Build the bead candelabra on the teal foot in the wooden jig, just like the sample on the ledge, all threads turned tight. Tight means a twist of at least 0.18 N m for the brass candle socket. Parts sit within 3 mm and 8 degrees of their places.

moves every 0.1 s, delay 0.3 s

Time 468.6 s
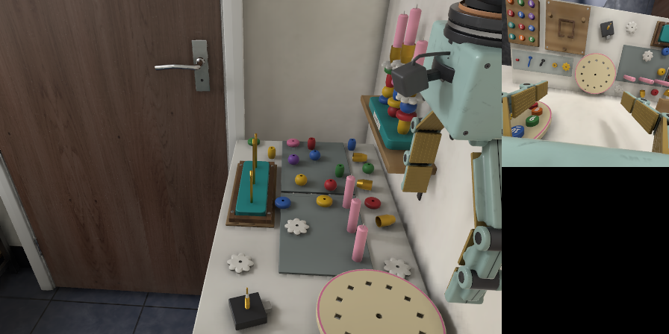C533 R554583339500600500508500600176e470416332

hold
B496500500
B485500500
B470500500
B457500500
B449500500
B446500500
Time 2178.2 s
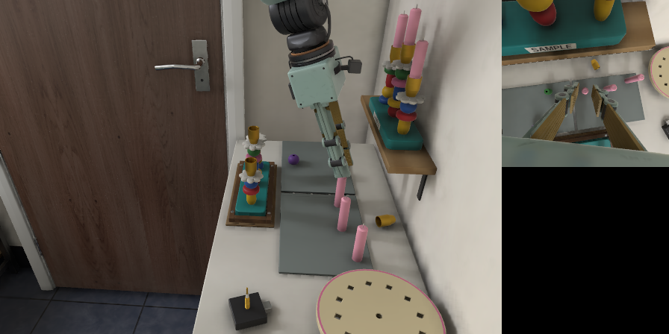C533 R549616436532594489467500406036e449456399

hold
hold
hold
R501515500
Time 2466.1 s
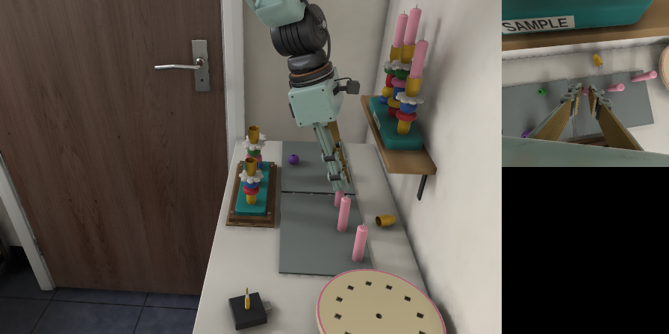C533 R550628436532594488467500406018e453464401

R500491500
R500484500
R499490500
R500504500
R501512500
R501510500
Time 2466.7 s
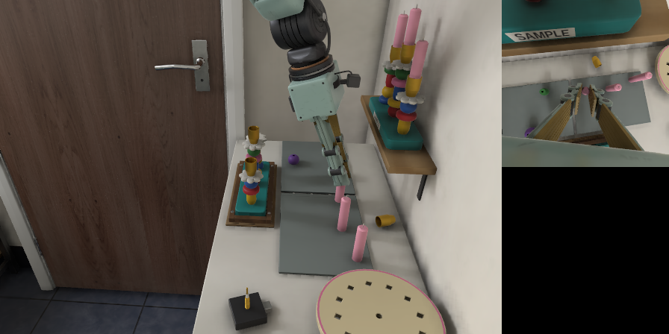C533 R549624436532594489467500406018e452461401

R500506500
hold
hold
hold
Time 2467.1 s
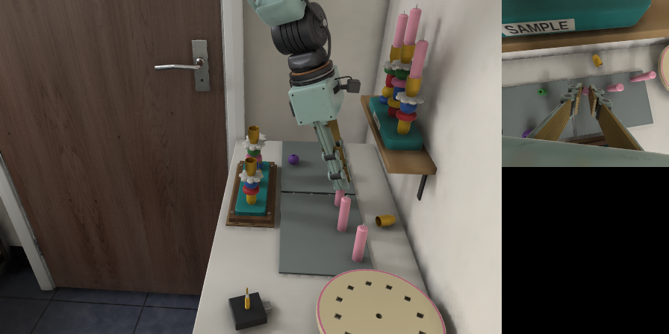C533 R550628436532594488467500406018e453464401

R500501500500500500511
hold
hold
hold
hold
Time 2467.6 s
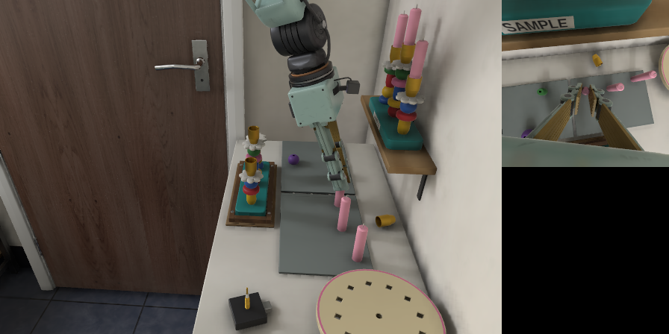C533 R550628436532594488467500406018e453464401

hold
hold
hold
hold
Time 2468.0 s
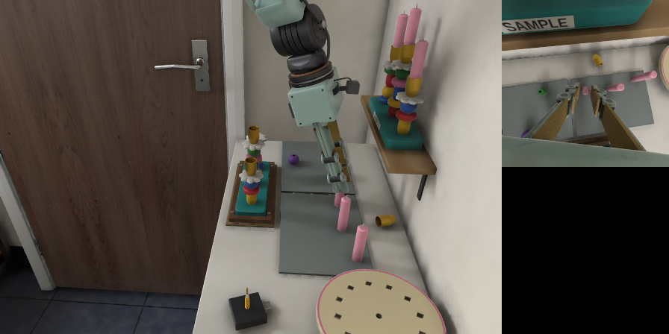C533 R550628436532594489467500406030e453464401

hold
hold
hold
hold
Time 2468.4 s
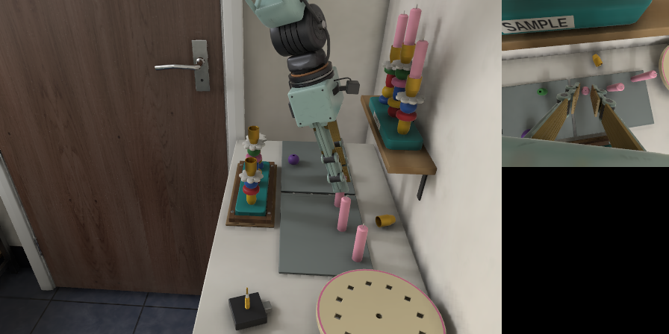C533 R550628436532594489467500406030e453464401

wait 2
R500483500
R500468500500500500506
R499466499
R500481500
R500493500
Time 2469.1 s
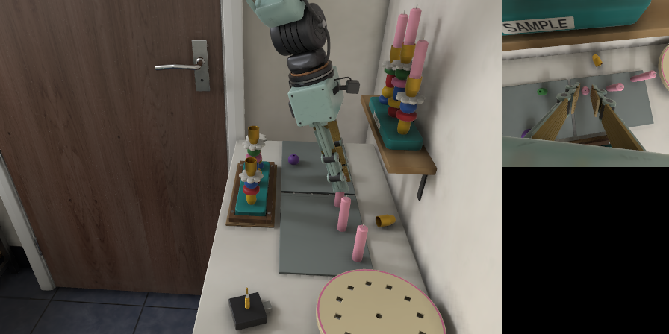C533 R550624436533594488467500406030e451460400

hold
hold
hold
hold
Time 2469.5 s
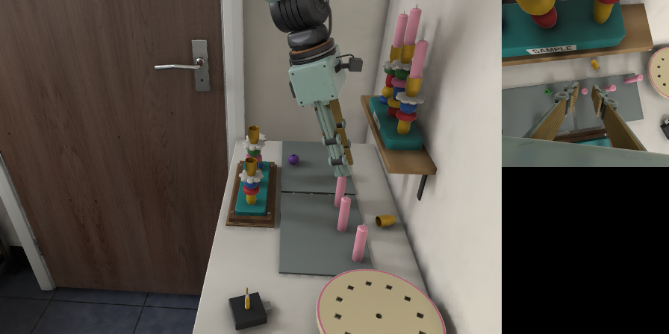C533 R549616436532594489467500406036e449456399

hold
R500516500
R500530500
R501533500
R500522500
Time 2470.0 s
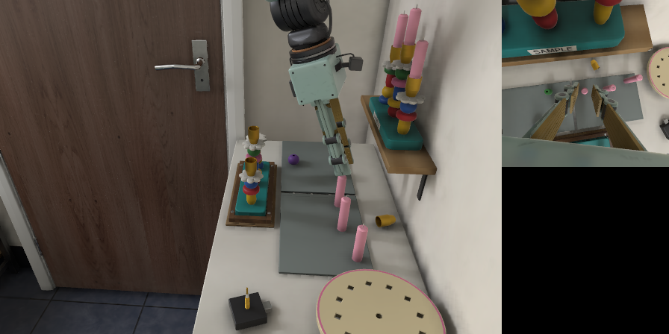C533 R549618436532594489467500406036e450458399

R500510501
hold
hold
R500499499500500500478
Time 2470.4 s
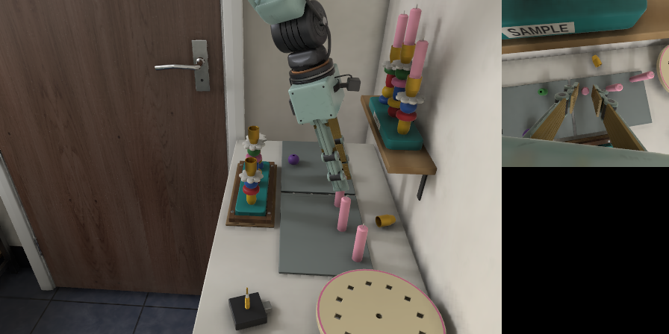C533 R550628436532594488467500406036e453464402

hold
hold
hold
hold
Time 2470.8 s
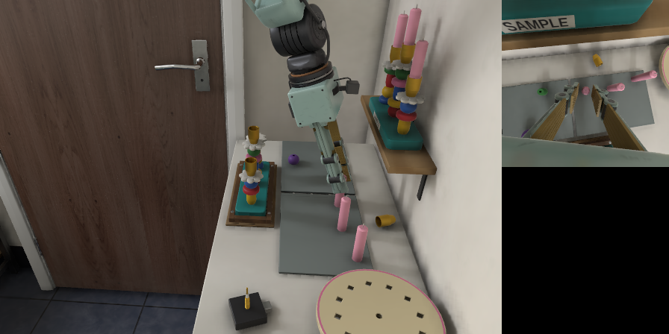C533 R550628436532594488467500406031e453464401

hold
R500500500501500500493
R500500500501500500504
R500500500500500500500
hold
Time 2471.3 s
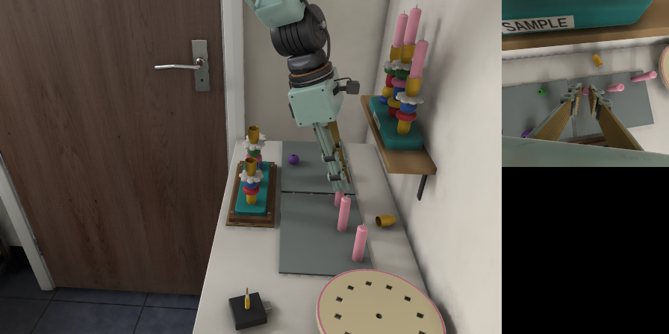C533 R550628436532594489467500406019e453464401

hold
hold
hold
R500492500
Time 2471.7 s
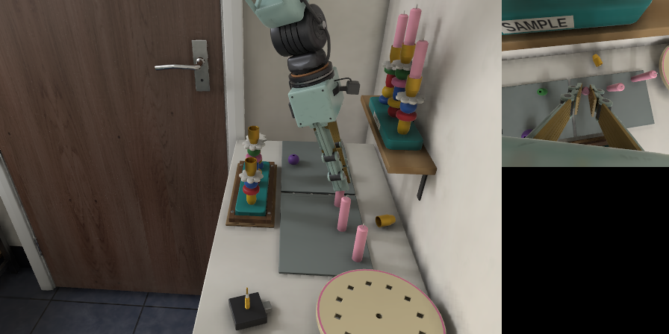C533 R550628436532594489467500406018e453464401

R500486500
R500491500
R501503500
R501510500
R501509500
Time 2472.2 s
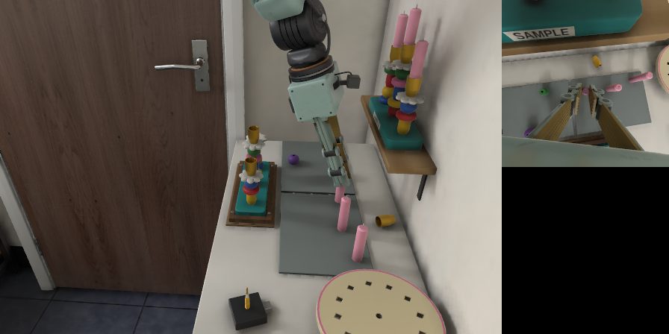C533 R549624436532594489467500406018e452462401

hold
R500502500
hold
hold
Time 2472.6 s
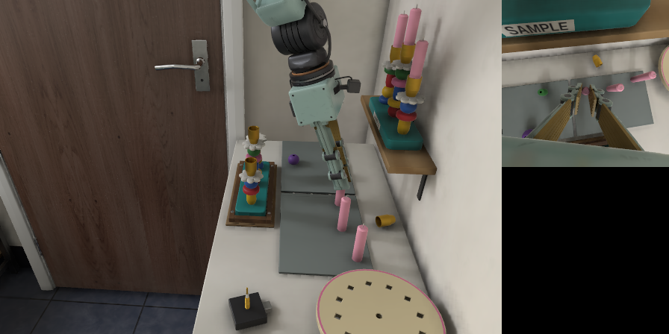C533 R550628436532594489467500406018e453464401

R500501500500500500511
hold
hold
hold
hold
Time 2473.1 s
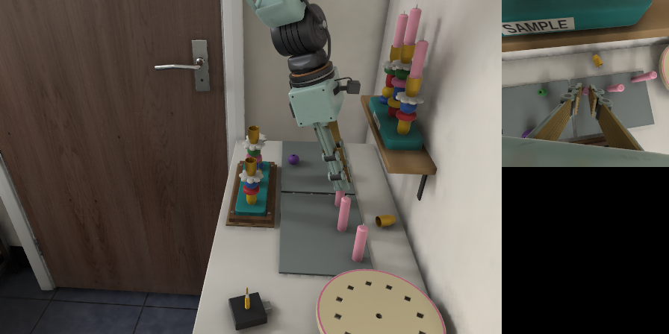C533 R550628436532594489467500406018e453464401

hold
hold
hold
R500483500
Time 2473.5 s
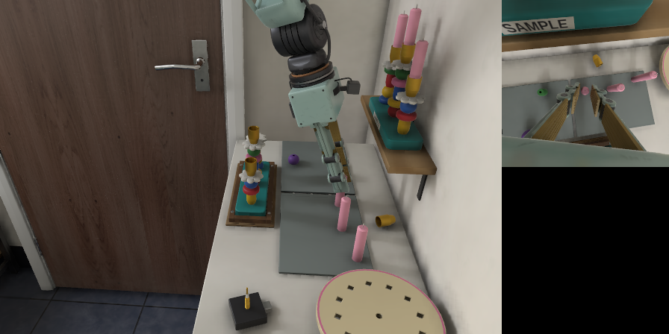C533 R550628436532594489467500406030e453464401

R499467500500500500506
R498466499
R499481500
R500494500
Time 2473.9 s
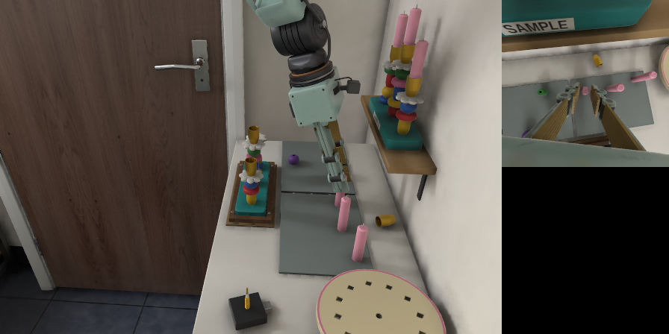C533 R550621436533594489467500406030e451460400

R500497500
hold
hold
hold
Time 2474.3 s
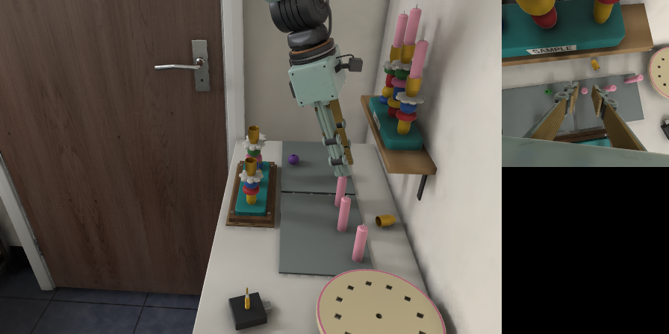C533 R549616436532594489467500406036e449456399

hold
R500515500
R501530501
R501533501
R500522500
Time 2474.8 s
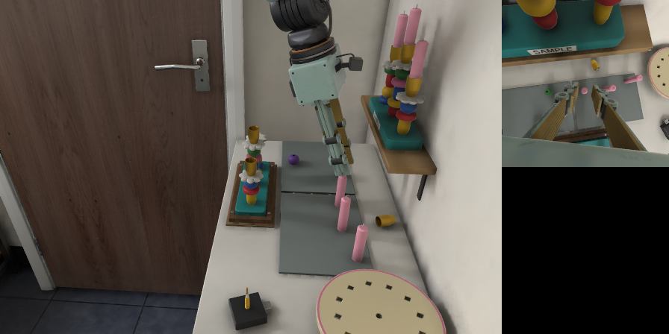C533 R549617436532594489467500406036e449458399

R500509500
hold
hold
R499500500500500500478
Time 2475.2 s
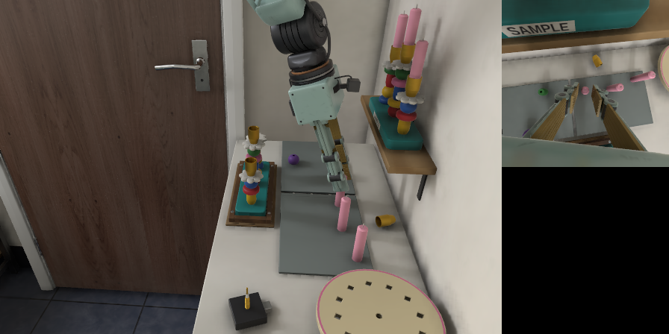C533 R550628436532594489467500406036e453464401

hold
R500500500
hold
hold
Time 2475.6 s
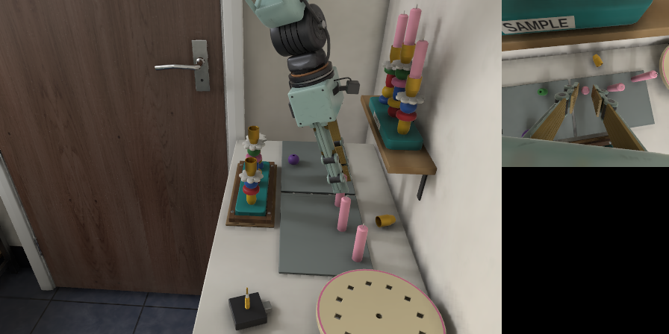C533 R550628436532594489467500406027e453464402

hold
R500500500500500500493
R500500500500500500504
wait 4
R500492500
R499486500
R498491499
R500503499
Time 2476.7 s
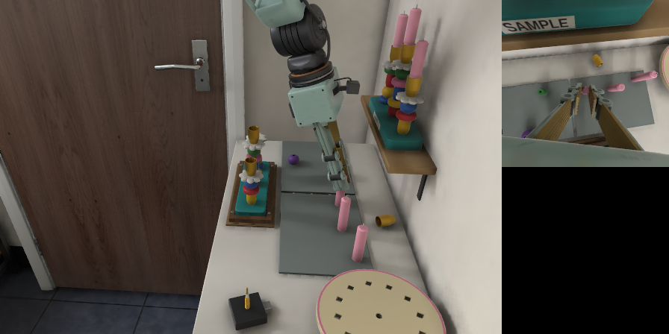C533 R550628436532594488467500406019e452463401

R501510500
R500509500
R500506500
hold
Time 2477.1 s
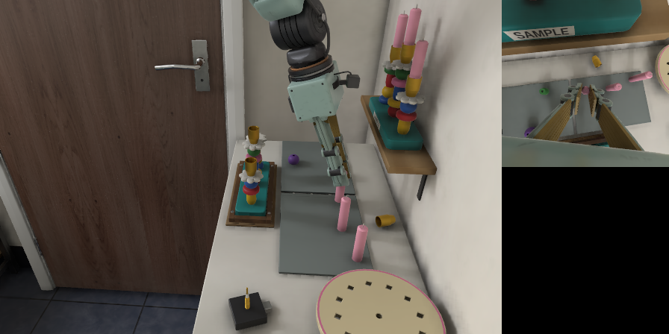C533 R550626436532594488467500406019e452463401

hold
hold
hold
R500500500500500500511
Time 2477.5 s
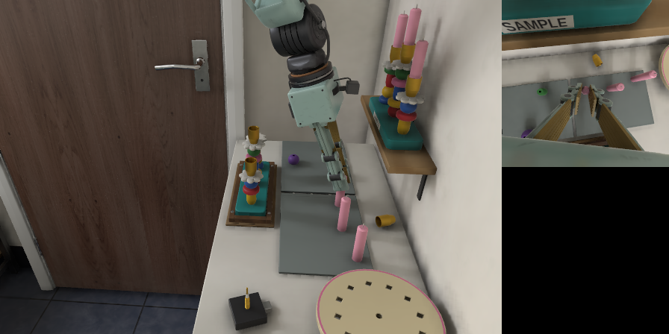C533 R549628436532594489467500406019e453464401

hold
hold
hold
hold
hold
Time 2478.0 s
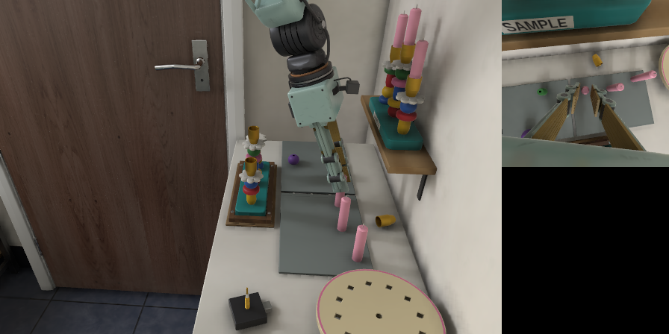C533 R550628436532594489467500406030e453464401

hold
hold
hold
hold
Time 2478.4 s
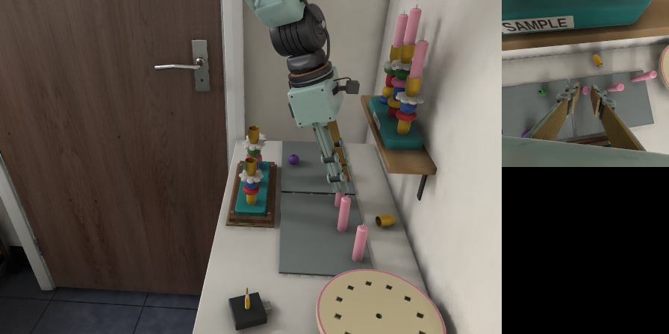C533 R550628436532594489467500406030e453464401

hold
R500483500
R499468500500500500506
R499467500
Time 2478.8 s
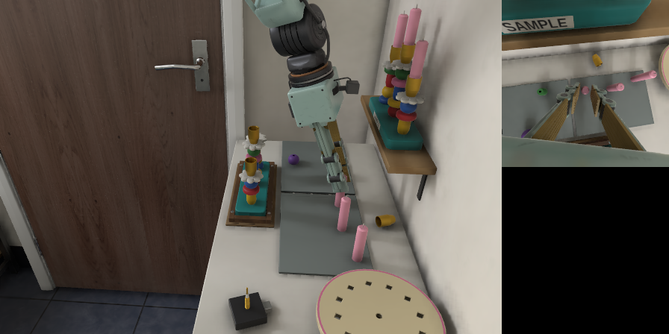C533 R549628436532594488467500406030e453464401

R500481500
R501493500
hold
hold
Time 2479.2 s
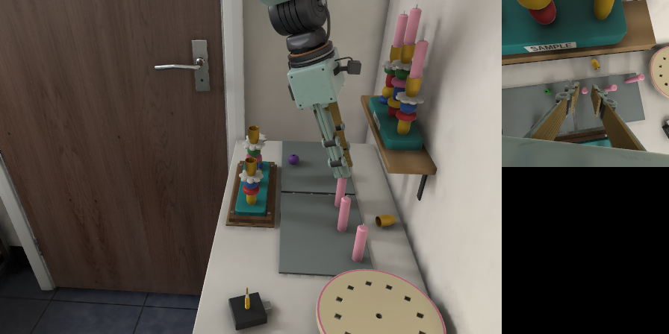C533 R549617436533594489467500406036e449457399

hold
hold
hold
R500515500
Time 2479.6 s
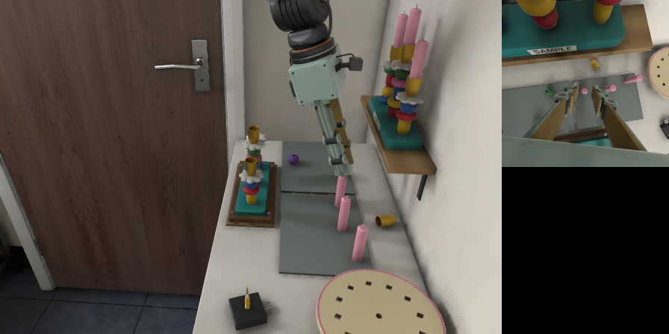C533 R549616436532594489467500406036e449457399

R500530500
R501533500
R500523500
R500509501
R500504500
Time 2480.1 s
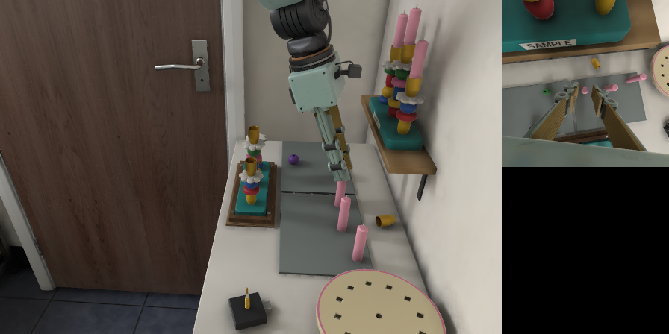C533 R550626436532594488467499406036e452462401

hold
R500500500500500500478
hold
hold
